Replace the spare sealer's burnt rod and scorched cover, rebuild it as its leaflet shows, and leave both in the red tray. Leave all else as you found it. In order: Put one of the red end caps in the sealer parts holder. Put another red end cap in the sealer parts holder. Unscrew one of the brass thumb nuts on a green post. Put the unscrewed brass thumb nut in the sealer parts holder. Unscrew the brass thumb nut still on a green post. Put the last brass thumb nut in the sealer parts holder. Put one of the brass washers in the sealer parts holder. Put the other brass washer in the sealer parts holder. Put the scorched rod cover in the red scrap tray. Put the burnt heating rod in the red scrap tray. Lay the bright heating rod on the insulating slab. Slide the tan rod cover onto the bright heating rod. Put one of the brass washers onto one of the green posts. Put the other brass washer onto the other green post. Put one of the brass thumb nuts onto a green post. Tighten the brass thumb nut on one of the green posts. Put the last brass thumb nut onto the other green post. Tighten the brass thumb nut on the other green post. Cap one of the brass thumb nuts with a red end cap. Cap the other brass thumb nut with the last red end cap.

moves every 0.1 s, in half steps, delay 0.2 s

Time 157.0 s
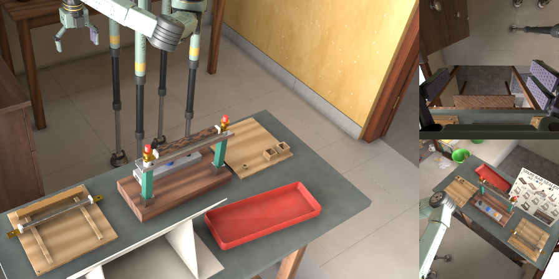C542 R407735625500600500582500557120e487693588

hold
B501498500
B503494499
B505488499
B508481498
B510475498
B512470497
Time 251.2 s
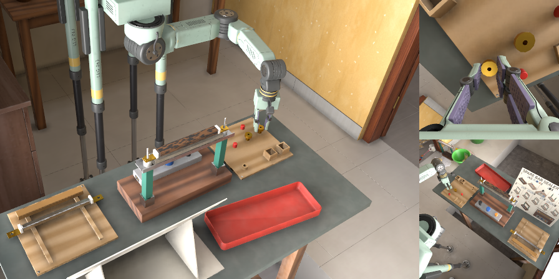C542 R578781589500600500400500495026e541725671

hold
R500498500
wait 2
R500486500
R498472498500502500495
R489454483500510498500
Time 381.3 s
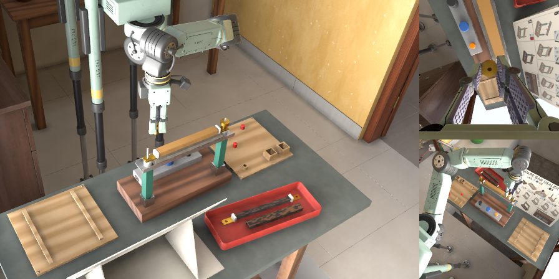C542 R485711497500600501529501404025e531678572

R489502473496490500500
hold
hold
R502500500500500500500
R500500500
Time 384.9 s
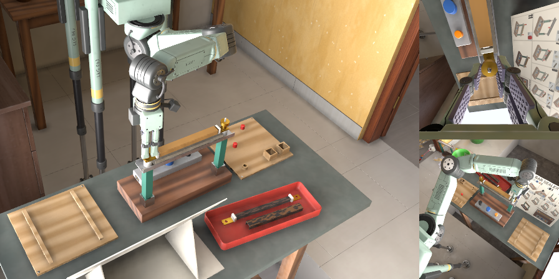C542 R481724489500600500541500409025e527682564

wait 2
R500496500500548500500
R500498500502596500500
R500498500502620500500
R500496500500618500500
R500498500500618500500
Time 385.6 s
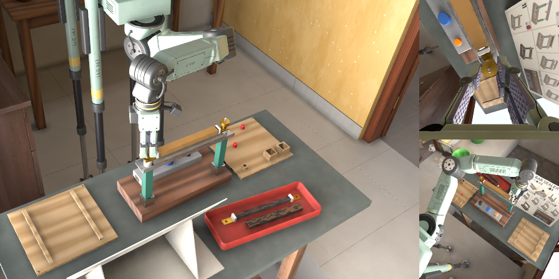C542 R481724489500600500519500402025e528684563

R498498500500620500500
R498498500500622500500
R500498500500620500500e500506498
R500498500500620500500
R498498500500620500500e500504498
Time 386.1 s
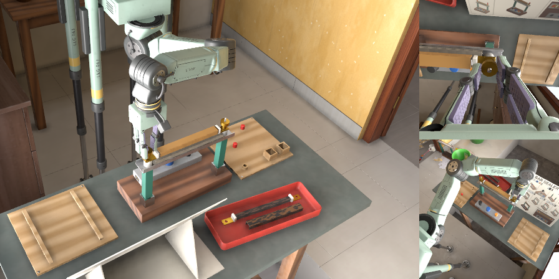C542 R481724489500600500415500447025e529691560

R498498500500620500500e500496502
R498498500500618502500
R498498500500622500500e500496502
R498498500500620500500e498494500
R498498500500622500500
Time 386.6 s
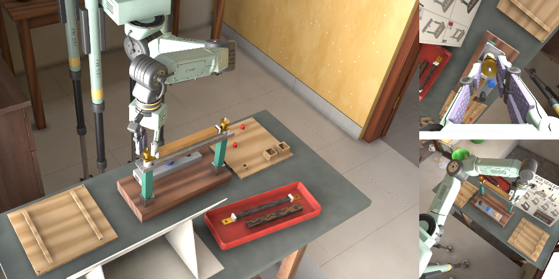C542 R481724489500600500414500550025e529692559

R498498500502620500500e498498500
R498498500502622500500
R498498502500618502500e500498500
R498498502500620502500e500492504
R498498500500618500500
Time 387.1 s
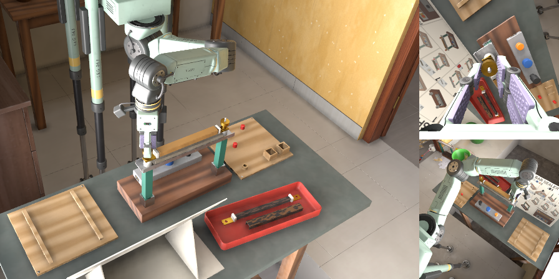C542 R481724488501600500505500600025e529692559

R500498500500622500500e500502498
R500498500502620500500e500496502
R500498500500620500500
R500498500500610500500
R500498500500572500500
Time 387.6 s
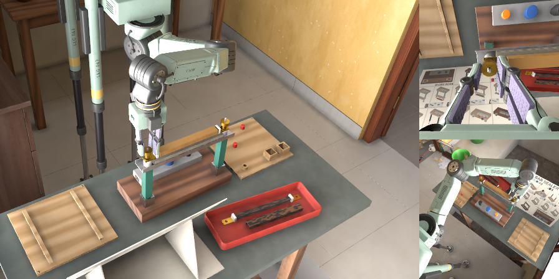C542 R481724488500600500591500540025e529691559

hold
R500498502500504500500
hold
R500498500500500500510
R500498500500500500509
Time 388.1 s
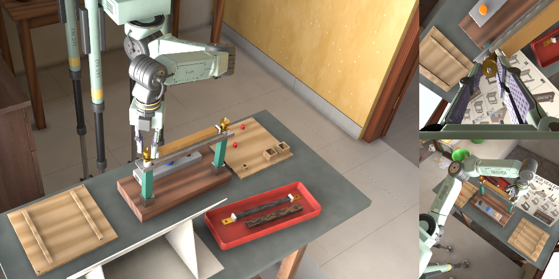C542 R481724488500600500599500488025e529694558

hold
hold
R500500500500492500500
R500500500500452500500
R500500500500408500500
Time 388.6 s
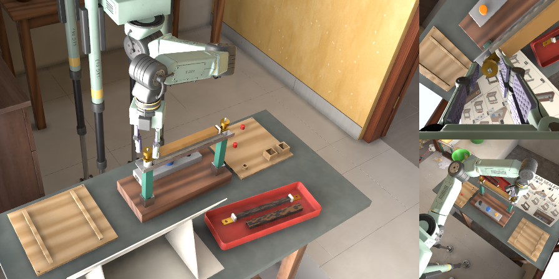C542 R481724488500600500599500489035e529694558

R500500500500384500500
R500500500500382500500
R500500500500380500500
R502500500500382500500e495466516
R500500500498382500500
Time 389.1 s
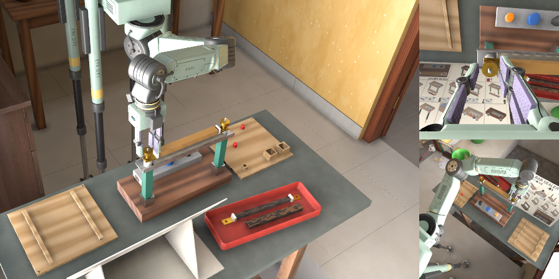C542 R481724488500600500579500561035e528689560

R500498500498380500500
R500498500500378502500e498492506
R500500500500382502500
R500500500500384500500e502502500
R500498502500380498500e502500500
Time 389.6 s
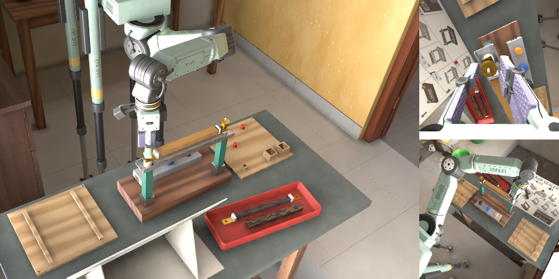C542 R481724488500600500472500596035e527682564

R500500500500380500500e502508496
R500502500500382500500e500500500
R500500500500382500500e500498502
R500500500500382500500e500498502
R500500500500382500500e500502500
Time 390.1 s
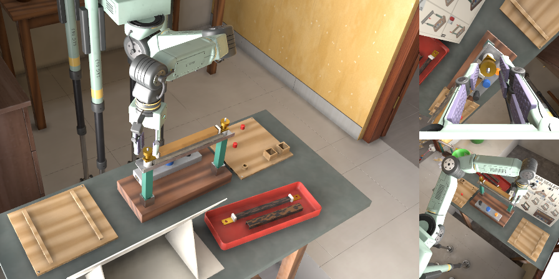C542 R481724489500600500402500519035e527683563

R500500500500380498500e500502498
R500500500500380498500
R500500500500380500500e500500500
R500500500498380500500e502502500
R500502500500382500500e502508498
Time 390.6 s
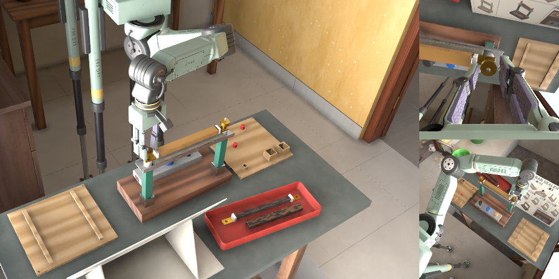C542 R481724488500600500429500429035e527682564

R500498500500382500500
R500498500500388500486e494484508
R500498500500430500500
R500502500500472500500
hold
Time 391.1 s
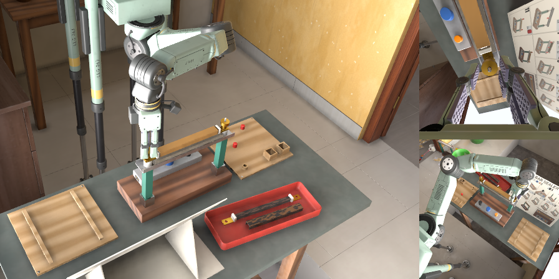C542 R481724489500600500528500404034e526680565

R500500500500500500500
hold
R500500500500508500493
R500500500500548500504
R500500500500592500500
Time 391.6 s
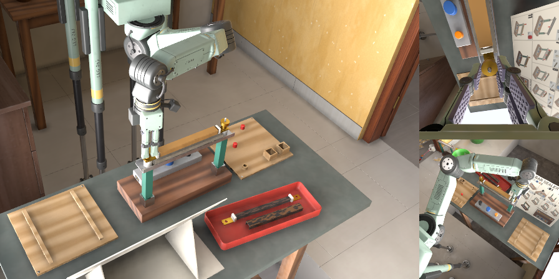C542 R481724488500600500540500408026e526680565

R500500500500616500500
R500500500500620500500
R498500500500620500500
R498500500500620500500
R498500500500618500500
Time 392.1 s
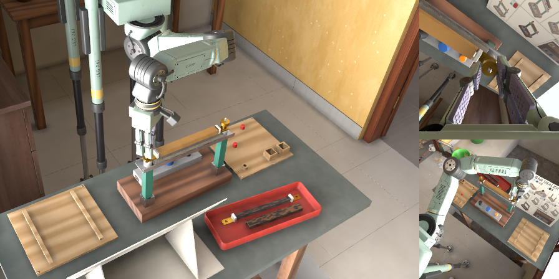C542 R481724489500600500464500407026e528685562

R500500500500620502500
R500500500500620502500e502514492
R498500500500620500500e500506496
R498500500500618500500
R498500500500620500500e500496502
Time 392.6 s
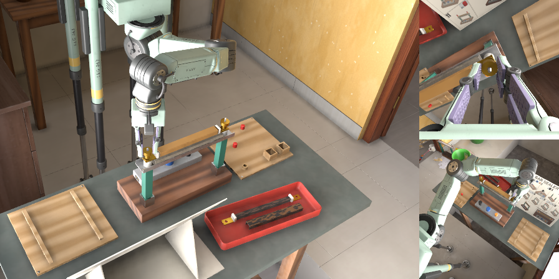C542 R481724489500600500400500500026e529691560

R498500500502618500500
R498500500502620500500e500502500
R498502500502620502500e500496502
R500502500502620502500
R500500500500618500500e500496502
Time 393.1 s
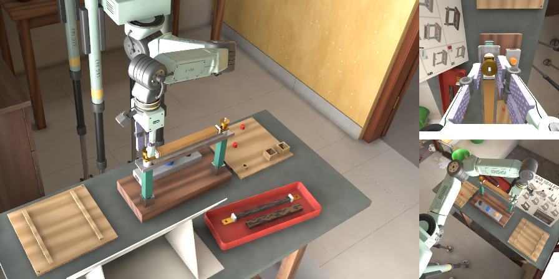C542 R481724489501600500444501583026e529692559

R500500500500618500500e500496502
R500500500500618500500
R500500500502620500500e500500500
R500500500502622500500
R500500502500620500500e500500500
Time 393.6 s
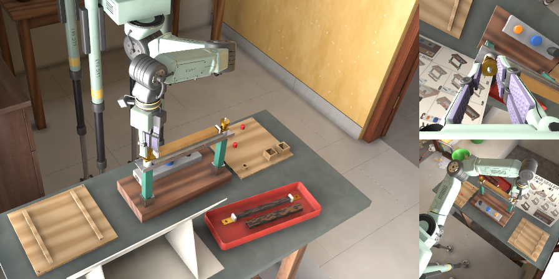C542 R481724488500600500556500583026e529692559

R500500500500620500500e500492504
R500500500500612500500
R500500500500572500500
R500500500500526500500
hold
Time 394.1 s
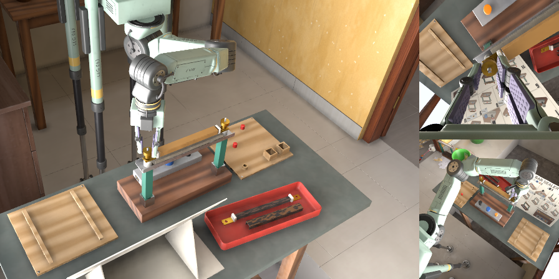C542 R481724489500600500600500500026e529692559

hold
hold
hold
R500502500
hold
R500504500
hold
hold
R500500500
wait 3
R500500500500500500510
R500500500500500500508
hold
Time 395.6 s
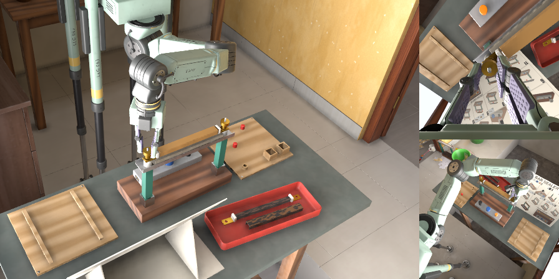C542 R481724489500600500599500489026e529692559

hold
R500498500500482500500
R500500500500438500500
R500502500500400500500
R500502500500384500500
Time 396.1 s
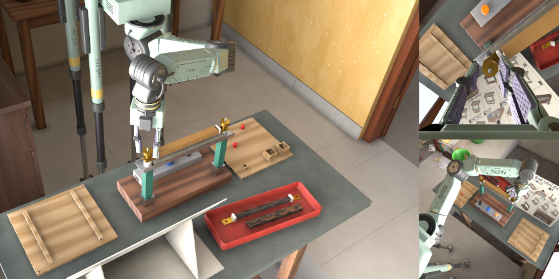C542 R481724489500600500600500499034e529692559

R500500500500378500500
R500500500500380500500
R500500500500380500500
R500500500498382500500
R500498500498380500500e500488508
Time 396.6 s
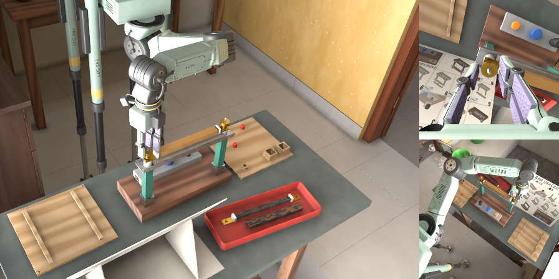C542 R481724489500600501550499587034e528686562

R500500500500380500500
R500500500500380500500e500502498
R500500500500380500500
R500500500500382500500e502508498
R502498500500380500500
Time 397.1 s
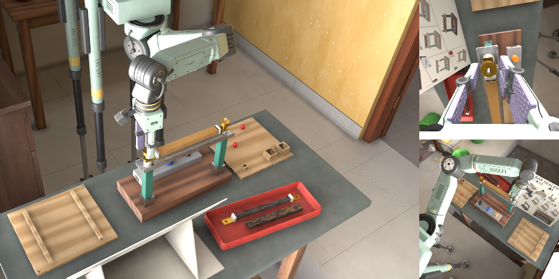C542 R481724489500600500446500584034e527682564

R500500500500382500500e502502500
R500500500498380500500e502500500
R498502500500380500500e502506498
R500500500500382500500e500502500
R500500500500380500500e500504498
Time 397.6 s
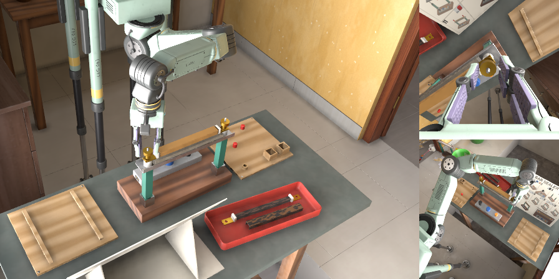C542 R481724489500600500400500501034e527682564

R500500500500380498500e500500500
R500500500500380500500e498496500
R500500500500380500500e500500500
R502500500500380500500
R500500500500380500500e500500500
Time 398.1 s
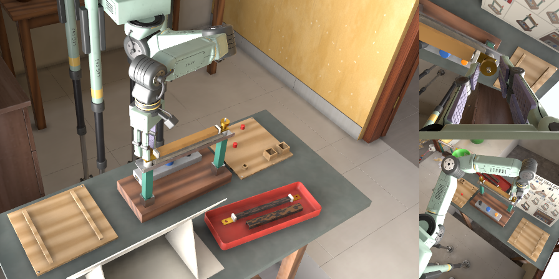C542 R481724488500600500462500407034e527682564

R500498500500398500486e502504498
R500502500500444500500
R500500500500482500500
hold
hold
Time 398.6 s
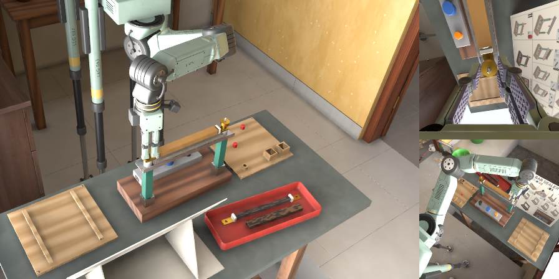C542 R481724488500600500540500408027e527682564

hold
R500500500500520500500
R500500500500564500500
R500500500500602500500
R500500500500616500500
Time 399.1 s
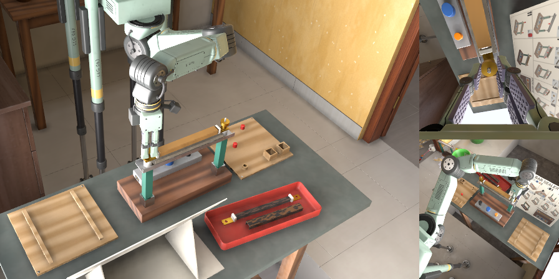C542 R481724489500600500536500407026e527682564

R500500500500620500500
R500500500500618500500
R500500500500618500500e503532484
R500500500500620500500e502520490
R500500500502620500500e500502498
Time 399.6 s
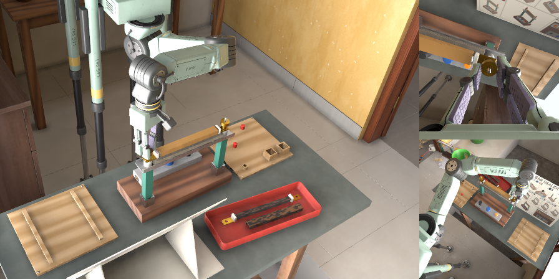C542 R481724489500600500431500427026e529689561

R498500500500618500500
R498500500500618500500e500500500
R498500500500618500500e498496500
R500500500502622500500
R500500500502620500500e498496500
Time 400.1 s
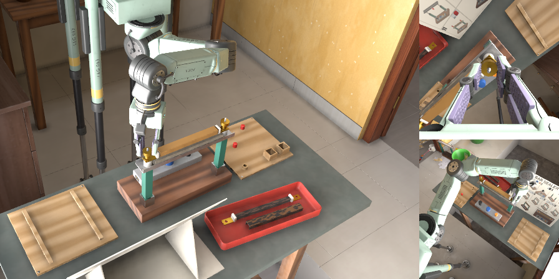C542 R481724489501600500404501527026e529692560

R500500500502620502500
R498500500500620502500e500504498
R498500500500618500500e500494502
R498500500500618500500
R498500500500618500500e500504498
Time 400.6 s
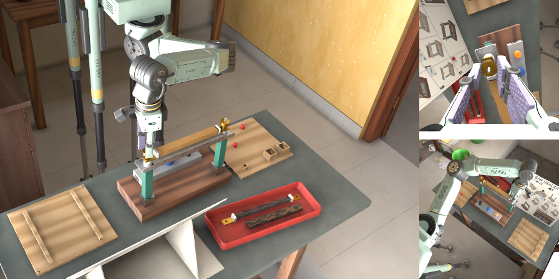C542 R481724489500600500480500598026e529692559

R498500500502620500500e498494502
R498500500502618500500
R500500500500618500500e500496502
R500500500500620500500e500496502
R500500500500618500500
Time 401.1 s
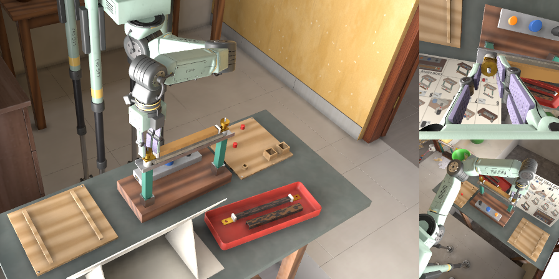C542 R481724488500600500578500563026e529692559

R500500500500602500500
R500500500500556500500
hold
hold
R500500500500500500510
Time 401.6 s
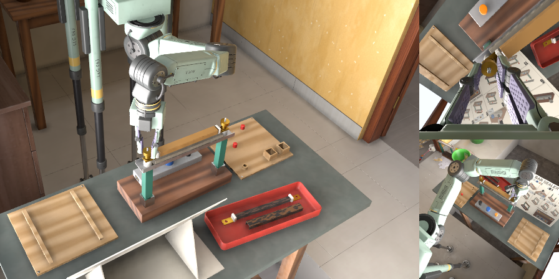C542 R481724488500600500599500488026e529694559

R500500500500500500508
hold
hold
R500500500500496500500
R500500500500460500500
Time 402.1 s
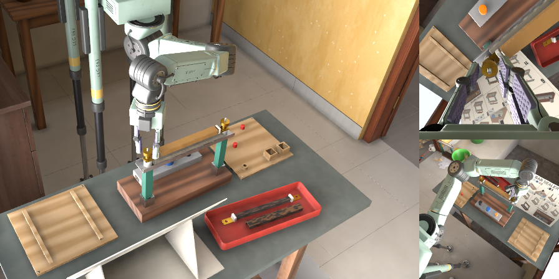C542 R481724488500600500599500488034e529694559

R500500500500414500500
R500498502500388500500
R500500500500382500500
R500500500500382500500
R502500500500380500500
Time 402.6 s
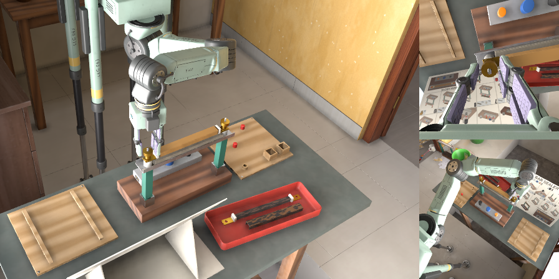C542 R481724489501600500587500549034e529691560

R500498500498382500500
R500498500498382500500e493464518
R500500500500382502500e498484508
R500500500500380502500e500494504
R500502500500382500500e502506498
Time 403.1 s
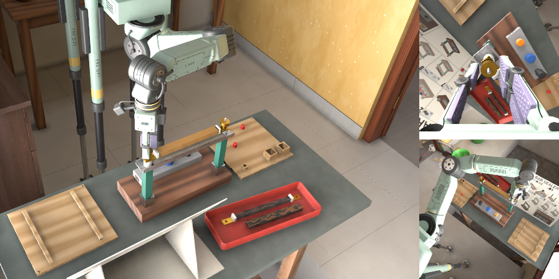C542 R481724489501600500497500600034e527683563

R500500500500380498500e500500500
R500500500500384500500e500500500
R500500500500384500500e500498502
R500500500500382500500e502502500
R500500500500380500500e500502498
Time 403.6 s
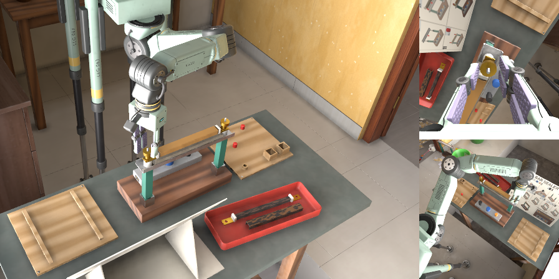C542 R481724489500600500410500544034e527683564

R500500500500380500500e500496502
R500500500500380498500e500500500
R500498500500380498500e500498500
R500500500500382500500e502504498
R500500500498380500500
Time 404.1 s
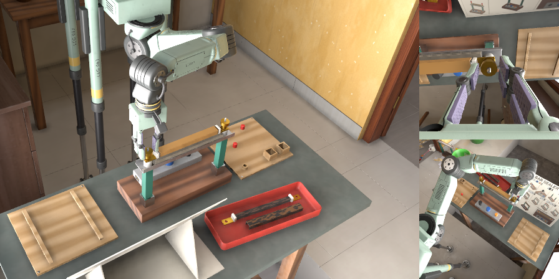C542 R481724489500600500420500440034e527682564

R500500500500382500500e502502500
R500498500500380500500e500500500
R500502500500384500487
R500500500500418500500
R500500500500466500500
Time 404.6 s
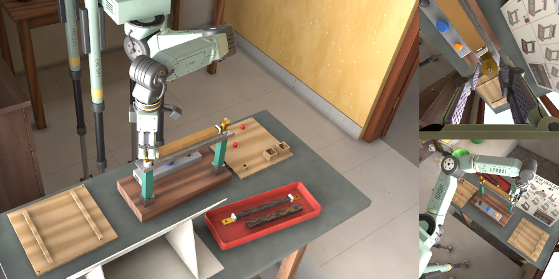C542 R481724488500600500515500401034e527682564

R500500500
R500500500500500500500
hold
R500500500500504500494
R500500500500540500500
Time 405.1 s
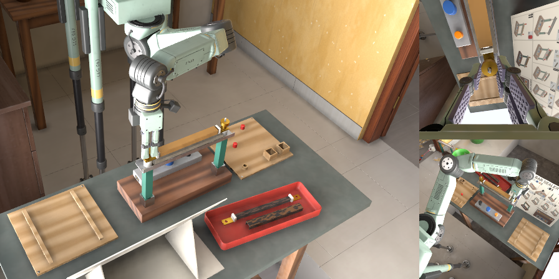C542 R481724489500600500540500408026e526679565

R500500500500586500500
R500500500500612500500
R500500500500618500500
R500500500500618500500
R500500500500622500500e507536484
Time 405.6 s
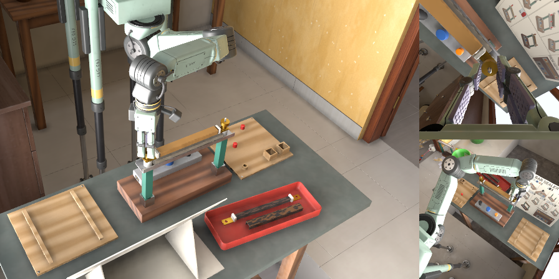C542 R481724489500600500479500402026e528683563

R498500500500618500500
R498500500500618500500
R498500500500618500500e500512494
R498500500502622500500e500502500
R498500500502620500500
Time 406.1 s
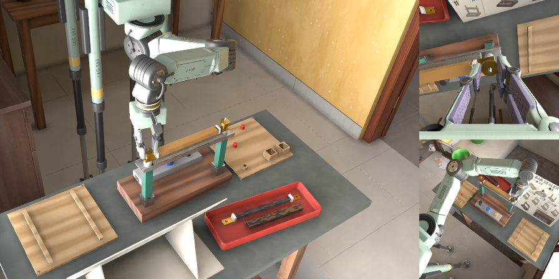C542 R481724489501600500404500473026e529691560

R498500500500618500500e500494502
R498500500500618502500
R498500500500618502500e502508498
R498500500502620502500e500496502
R498502500502620500500
